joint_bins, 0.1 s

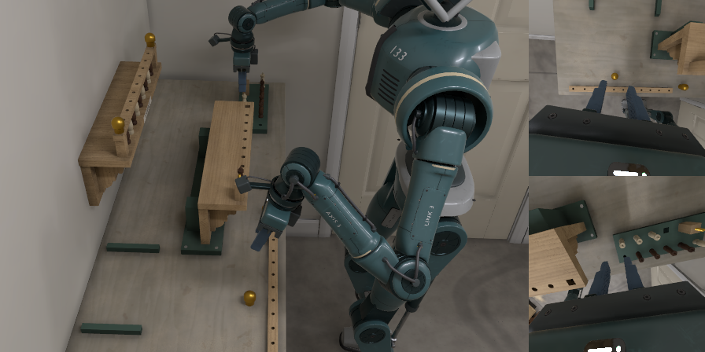R joints 72 61 -80 94 81 -85 33, 472 -345 173, 0 0 -100, 0 -100 0, 26. L joints 10 35 9 129 44 -115 9, 397 329 223, 35 -5 -94, -17 -99 -1, 36. Torso joints 485. Base. Camera 376 1169 1094, 1 -77 -64, -100 -3 2

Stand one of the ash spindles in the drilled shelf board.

122 126 127 122 125 136 125 61 128 128 128 128 128 128 128 83 128 128 128 128
